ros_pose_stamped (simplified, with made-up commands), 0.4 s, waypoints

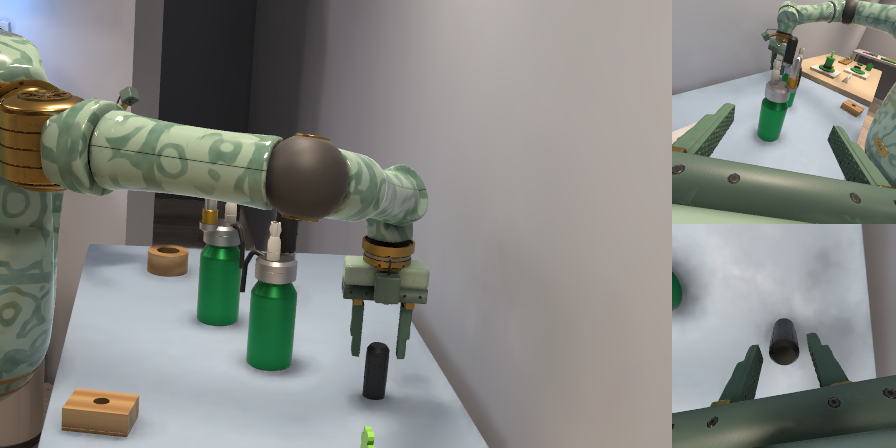R 498 -350 930, 1 0 -100, 84 -55 0, 50. L 420 183 1063, 9 -98 -19, -100 -9 0, 104. Base. Camera -405 -1426 1457, 58 77 -25, 81 -58 9
right_pose: {position: {x: 0.4975, y: -0.3504, z: 0.9302}, orientation: {x: 0.880, y: 0.475, z: 0.003, w: 0.001}}
right_gripper: {position: 0.0498}
left_pose: {position: {x: 0.4205, y: 0.1830, z: 1.0632}, orientation: {x: 0.570, y: -0.520, z: 0.472, w: 0.427}}
left_gripper: {position: 0.1036}
base: {forward: 0.0000, left: 0.0000, turn_left: 0.000}

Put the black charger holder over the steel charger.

right_pose: {position: {x: 0.4970, y: -0.3505, z: 0.9229}, orientation: {x: 0.880, y: 0.475, z: 0.004, w: 0.002}}
left_pose: {position: {x: 0.4202, y: 0.1831, z: 1.0634}, orientation: {x: 0.569, y: -0.520, z: 0.472, w: 0.427}}
